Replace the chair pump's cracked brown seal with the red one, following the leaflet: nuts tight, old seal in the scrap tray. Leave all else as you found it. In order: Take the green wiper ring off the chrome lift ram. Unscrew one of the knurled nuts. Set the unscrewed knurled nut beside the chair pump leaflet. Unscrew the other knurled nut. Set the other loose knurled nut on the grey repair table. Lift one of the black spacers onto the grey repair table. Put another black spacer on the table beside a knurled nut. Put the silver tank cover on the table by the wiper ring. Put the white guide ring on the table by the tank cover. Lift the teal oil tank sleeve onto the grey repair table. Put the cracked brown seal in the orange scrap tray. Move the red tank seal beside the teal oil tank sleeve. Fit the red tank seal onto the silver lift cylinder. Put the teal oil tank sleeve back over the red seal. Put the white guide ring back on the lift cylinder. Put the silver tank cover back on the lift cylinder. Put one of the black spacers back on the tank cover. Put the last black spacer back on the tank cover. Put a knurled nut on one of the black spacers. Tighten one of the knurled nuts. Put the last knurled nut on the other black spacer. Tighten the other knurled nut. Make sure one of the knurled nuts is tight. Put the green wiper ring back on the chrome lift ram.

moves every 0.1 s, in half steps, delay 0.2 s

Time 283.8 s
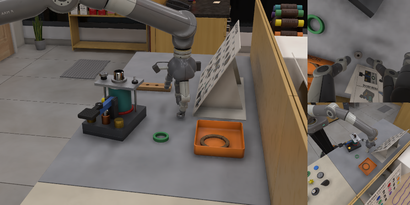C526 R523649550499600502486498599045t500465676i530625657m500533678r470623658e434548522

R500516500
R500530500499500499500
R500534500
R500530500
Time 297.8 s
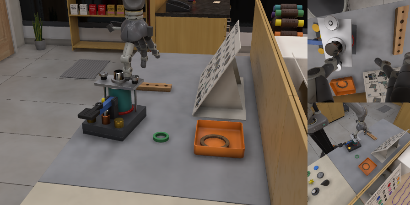C526 R485619561500600502539498592102t500434675i530625657m500559678r470623659e404502529

R539502457
R517502450t500496500
R493502453t500493500
R472502463t500491500
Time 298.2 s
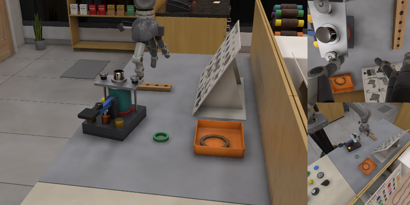C526 R494619559500600501539498592090t500446676i530625657m500559678r470623659e410507528

R457500477t500490499
R448500499t500491499
R451500520
R466500534
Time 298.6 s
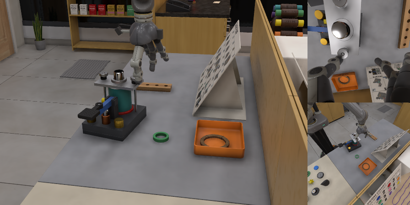C526 R491620551501600502537498593096t500439676i530625657m500559678r470623659e407502524

R484500539t500501500
R504500537t500503501
R522500531t500503501e512522522
R537502518t500504501
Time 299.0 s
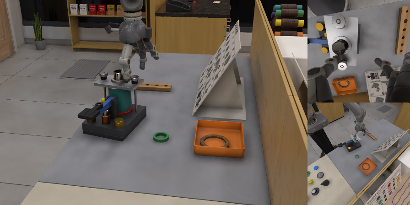C526 R483619557501600502538498592101t500434675i530625657m500559678r470623659e403499526

R546500507t500506501
R540500499t500504500
R523502498t500502500
R506500503
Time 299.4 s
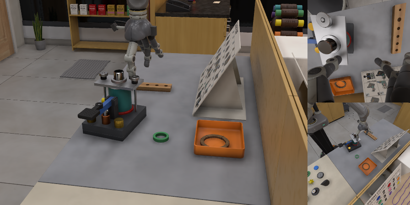C526 R488619563500600502539499592096t500439676i530625657m500559678r470623659e407505530

Rt500499500
hold
hold
hold
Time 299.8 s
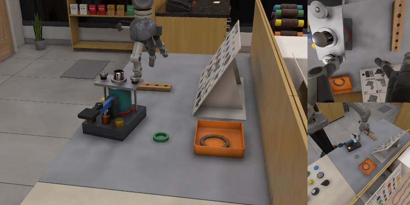C526 R491620563501600502538498592095t500440676i530625657m500559678r470623659e408507530

hold
R499500493
R501500483
R513498475
R523500466t500497500
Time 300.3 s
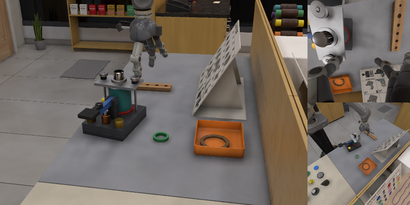C526 R491620563501600502538498592095t500440676i530625657m500559678r470623659e408506530

R519502459t500494500
R505502455t500493499
R484500461t500492499
R469500471t500491499
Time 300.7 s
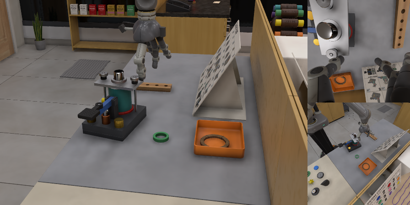C526 R495620557501600502538498593091t500444676i530625657m500559678r470623659e410507528

R460500488
R455500503
R461500519
R470500530t500501500
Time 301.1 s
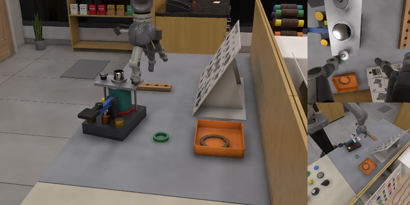C526 R490620551501600502538498593099t500436675i530625657m500559678r470623659e407502524

R485500535t500502501
R501500537t500504501
R518500532t500505501
R533500522t500506500
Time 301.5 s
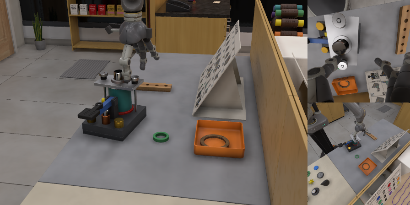C526 R483620557501600502538498592102t500434675i530625657m500559678r470623659e403500526

R545500508t500507500
R549500491t500505500
R542500489t500503500
R520500498t500499500
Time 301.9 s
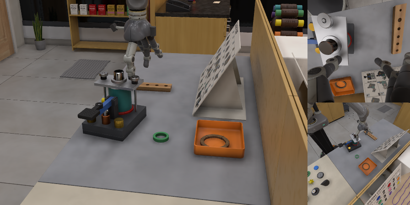C526 R487620563500600502540498592096t500439676i530625657m500559678r470623659e407504529

R506492503t500498500
R500482503t500497500
R501474499
R501474499
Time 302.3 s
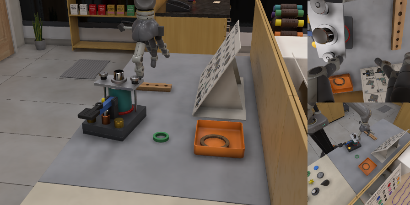C526 R493620562500600502539498592093t500442676i530625657m500559678r470623659e410507529

R501484499
hold
hold
R494496487500490500500t500504500m500496500r500502498
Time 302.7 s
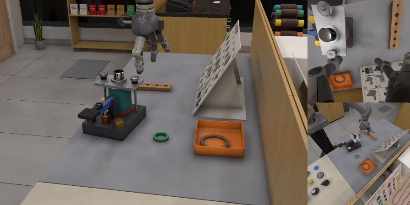C526 R493614562501600502538498592096t500440676i530625657m500559678r470623659e408506529

R486492472500480500500t500512500m500488500e486480488
R478490461500474500500
R475494455500470500500m500488500
R476496452500468500500t500511500m500488500
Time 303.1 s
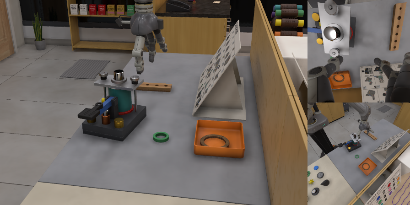C526 R492614559501600502531498595088t500443676i530625657m500554678r470622659e407503527

R477498451500468500500t500511500m500488500
R479500459499472501500t500512500m500495500
R483500467499478501500t500505500m500494500
R486500475500482500500t500505500
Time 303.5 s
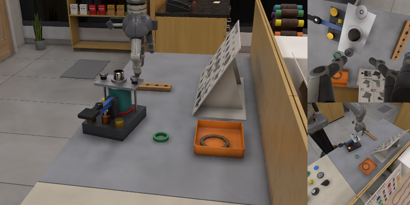C526 R487613549501600502507498600060t500456676i530625657m500539678r470622659e403497520

R490500480500488500500t500503499i500499501m500494499r500502498
R495500488499494501500t500503500i500499500m500499500
Ri500500499r500504496
Ri500501499m500501500
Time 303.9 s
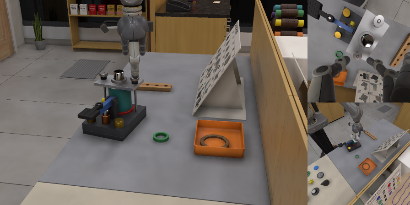C526 R483613543501600502492498600047t500463676i530625657m500533678r470622659e401494516

hold
hold
R500512500
R500524503
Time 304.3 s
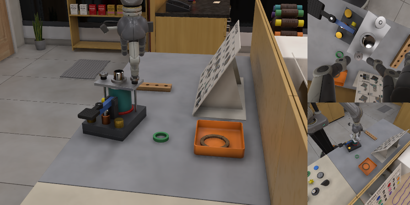C526 R483613543500600501491499600046t500464676i530625656m500533678r470622660e402494516

R499528501
R499524501
R497518500
R500512500503502500500
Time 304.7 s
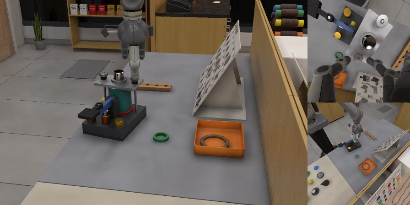C526 R483617543500600501492499600046t500464676i530625657m500533678r470622660e403496516

R500506500
R501502499500500500500
hold
hold
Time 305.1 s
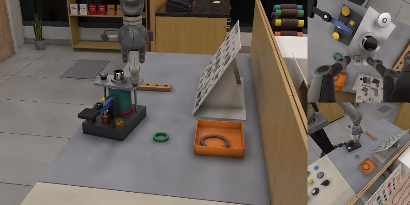C526 R483620543500600502492498600046t500464676i530625657m500533678r470622660e404497516

Rt500504500m500496500r500503497
Rt500505500m500495500
Rt500505500m500495500
Rt500505500m500495500
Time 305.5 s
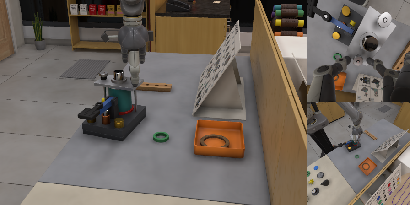C526 R483620543499600502492498600044t500465676i530625657m500533678r470622660e404497517

Rt500505500m500495500
Rt500505500m500495500
Rt500505500m500495500
Rt500499500m500495500
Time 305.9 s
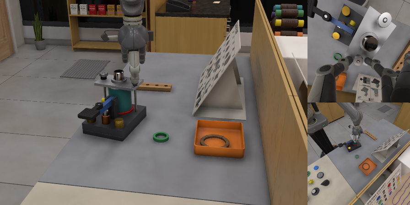C526 R483620543500600502492498600032t500471676i530625657m500526678r470621660e404497517

Rt500501500m500499500
R499500501t500509497i500497503m500489496r500502498
Rt500517494i500493506m500479491r500498501
Rt500521492i500493506m500472488r500495504
R500498500500502500500i500492506m500473488r500494505
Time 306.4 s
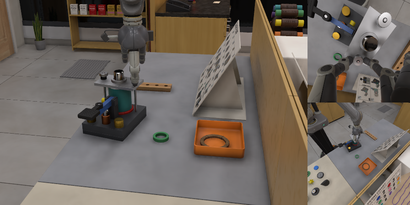C526 R483620543500600502492498600026t500473676i530625657m500522678r470620661e404497517

R500498500500514500500i500492506r500495503
R500498500500528500500i500492506r500496502
R500498500500534500500i500492505r500496502
R500498500500536500500i500492505r500492505
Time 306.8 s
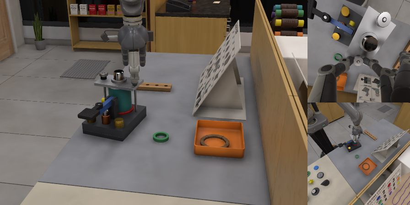C526 R483620543499600502497498600024t500474676i530615665m500521677r470612668e404497517

R500498500500536500500i500492505r500492505
R500498500500534500500i500492505r500492504
R500498500500534500500
R500498500500534500500i500496502r500497501
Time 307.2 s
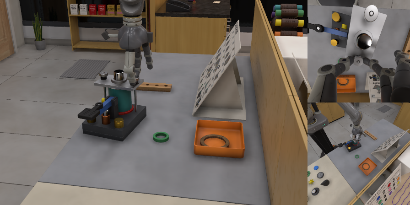C526 R483620543500600502520498598024t500474676i530606671m500521677r470605672e403497519

R500498500499534499500r500496502
R500498500500534500500e492500518
R500498500500534500500i500498500r500497501
R500498500500534500500
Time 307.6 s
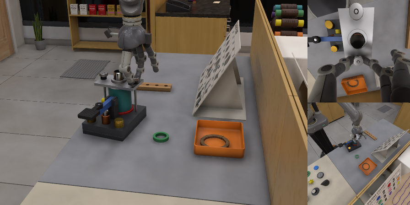C526 R483620543501600502548498587024t500474676i530599675m500521677r470598675e402497521

R500498500500534500500i500497501
R500498500500532500500
R500498500500520500500
hold
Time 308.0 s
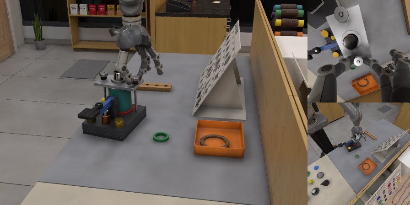C526 R483620543501600502570498572024t500474676i530596675m500521677r470595676e401497524

hold
Rt500515495m500479492
Rt500505499m500493498
Rt500499500m500501500
Rt500498500m500502500
Rt500497500m500503500
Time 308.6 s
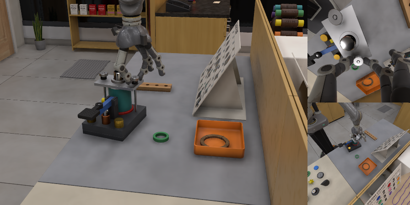C526 R483620543501600502576498565026t500473676i530595676m500522678r470595676e401497525

Rt500496500m500503500
Rt500492500i500514492m500509500r500514493
Rt500494500i500517491r500517491
Ri500517490r500517490
Ri500514490r500516489
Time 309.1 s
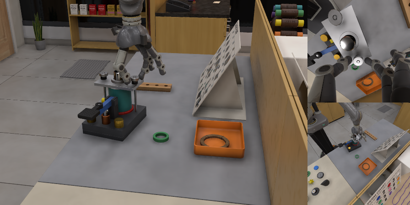C526 R483620543501600502576498565039t500467676i530602672m500529678r470602673e401497525

R499498499i500513490m500501500r500513490
R499484499m500501500r500509493
R500470500i500506496
R500466500500494500500r500504496
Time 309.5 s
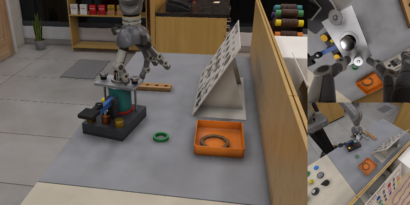C526 R483620543501600502576498565045t500464676i530621660m500533678r470621660e401497525

R500468500500484500500r500503497
R501478499500476500500r500503497
R500488500500470500500i500501499r500504496
R500492500500468500500
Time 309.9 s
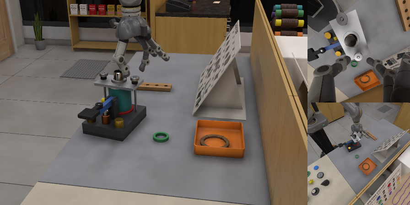C526 R483613543501600502572498570046t500464676i530624658m500533678r470622659e399495523

R500492500500468500500
R500494500500468500500i500502498
R499494499500468500500
R499498499500470500500
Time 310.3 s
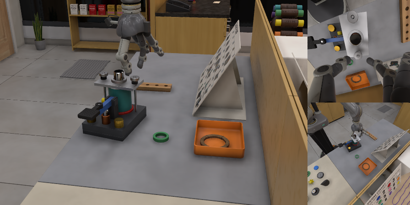C526 R483611543501600502550498586046t500464676i530623658m500533678r470622659e399494521

R499502501500470500500
R500504500500468500500
R500506500500468500500
R500506500500470500500
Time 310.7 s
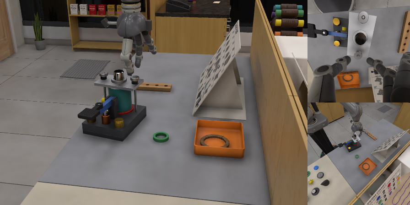C526 R483610543501600502527498596046t500464676i530623659m500533678r470622659e399493518

R500506500500470500500
R500506500500474500500
R500506500500480500500
R500504500500484500500
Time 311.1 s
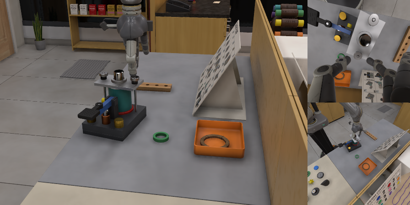C526 R483612543500600502504498600046t500464676i530623659m500533678r470622659e401494517

R500502500500488500500
R500500500500494500500
hold
hold
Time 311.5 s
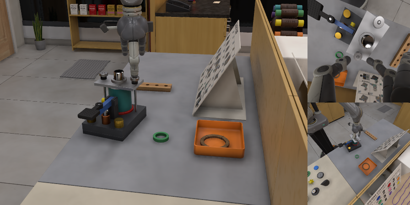C526 R483613543500600502492498600046t500464676i530623659m500533678r470622659e402494516

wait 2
R500512497
R500524497499498499500
R500528500e508510512
R500526500e508510512
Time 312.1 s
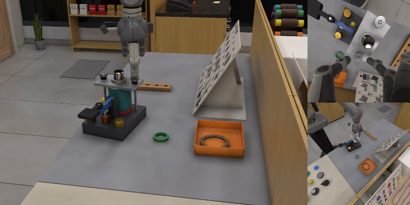C526 R483614543500600502492498600046t500464676i530623659m500533678r470622659e402495516

R499520499
R500514497
hold
hold
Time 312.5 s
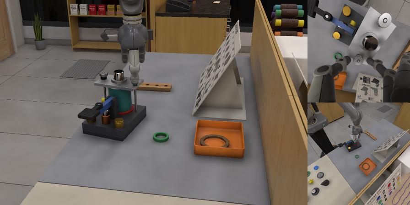C526 R483620543500600502492498600046t500464676i530623659m500533678r470622659e404497517

hold
hold
R500500500t500506500i500502498m500495500r500503497
hold
Rt500506500m500495500
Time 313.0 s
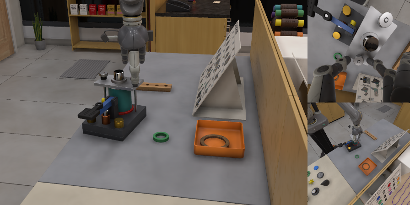C526 R483620543500600502491498600046t500465676i530623659m500533678r470622659e404497517

Rt500506500m500495500r500503497
Rt500506500m500495500
Rt500506500m500495500
Rt500501500m500495500
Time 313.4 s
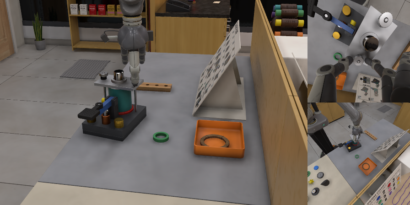C526 R483620543500600502491498600033t500471676i530622660m500528678r470621660e404497517

Rm500495500
R499500501500508500500t500508497i500501499m500490497r500503498
R500500500500520500500t500516494i500498502m500481492r500499501
R500500500500528500500t500522492i500494505m500473488r500495504
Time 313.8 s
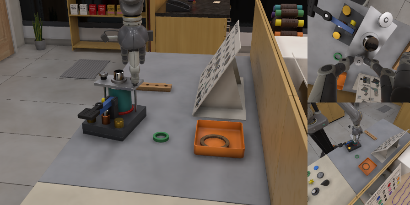C526 R483620543500600502492498600027t500473676i530622660m500523678r470621661e404497517

R500498500500530500500i500492506r500492506
R500498500500532500500i500492506m500473488r500492506
R500498500500532500500i500494504r500492506
R500498500500532500500i500498501r500492505
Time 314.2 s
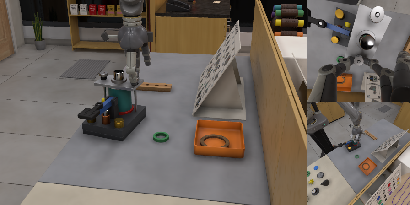C526 R483620543501600502511498599023t500476676i530615665m500522678r470617664e403497519

R500498500500532500500r500492505
R500498500500530500500
R500498500500530500500i500504497r500494503
R500498500500532500500
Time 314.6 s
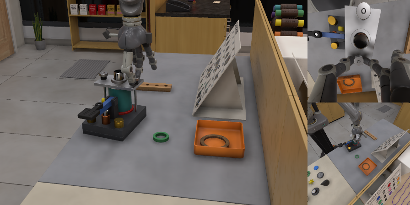C526 R483620542501600501537498593023t500476676i530604673m500522678r470606671e403497521

R500498500500532500500i500505497r500495502
R500498500500524500500r500495502
Rr500495502
hold
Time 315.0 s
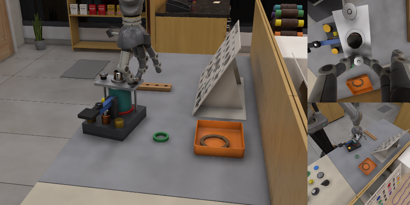C526 R483620542501600501558498582023t500476676i530604673m500522677r470599674e402497523

hold
hold
R501498501500502500500
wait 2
Rt500510497m500486495
